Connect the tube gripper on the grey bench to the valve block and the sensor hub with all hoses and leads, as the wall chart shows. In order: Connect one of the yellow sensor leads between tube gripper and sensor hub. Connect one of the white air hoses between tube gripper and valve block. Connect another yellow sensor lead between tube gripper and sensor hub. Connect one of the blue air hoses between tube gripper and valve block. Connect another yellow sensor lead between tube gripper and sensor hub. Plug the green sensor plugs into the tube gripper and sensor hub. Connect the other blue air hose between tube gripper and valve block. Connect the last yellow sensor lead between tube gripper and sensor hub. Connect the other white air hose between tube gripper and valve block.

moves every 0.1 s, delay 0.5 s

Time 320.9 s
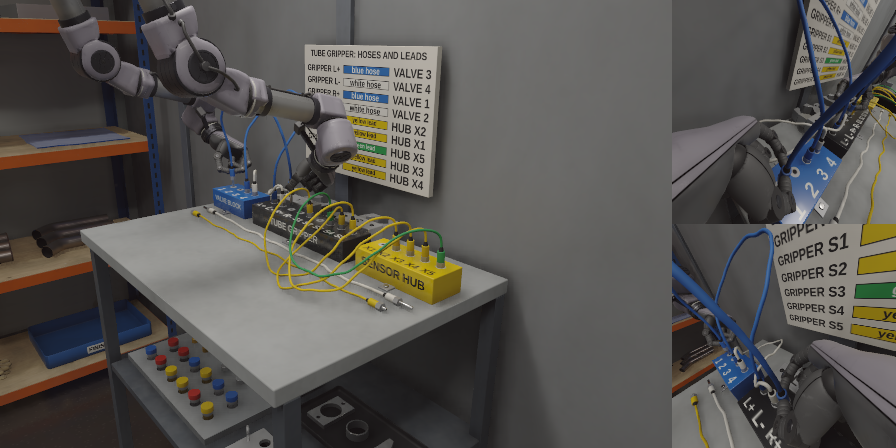C520 R473587556430569518533509594002t515533608i522556610m505545563r488543555l472540551e438516486 L430591605506572430403489481002t515467609i522444610m505455562r488457556l472460551e357516582

R499503501495500500500
R499505500
R500505500
R500505500
R500505500
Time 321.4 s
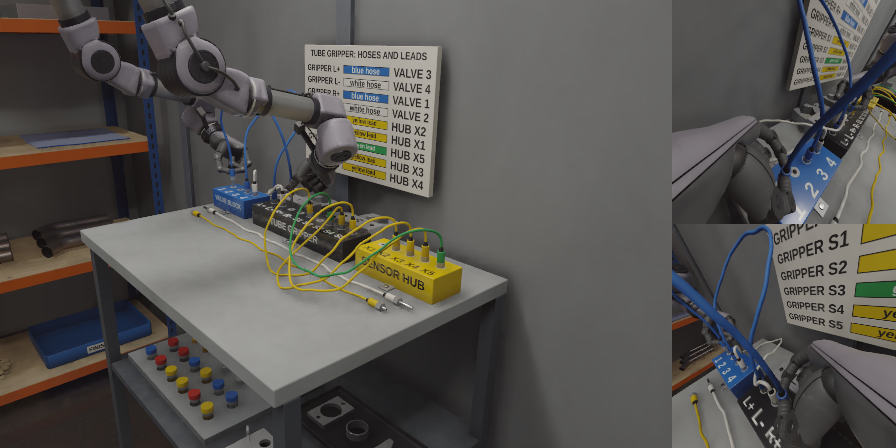C520 R473587555430570517533511594002t514533608i522556610m505545563r488543555l472540551e438516486 L430591605505572430403489481002t514467608i522444610m505455562r488457556l472460551e357516582

R500505500
R501504500
hold
hold
hold
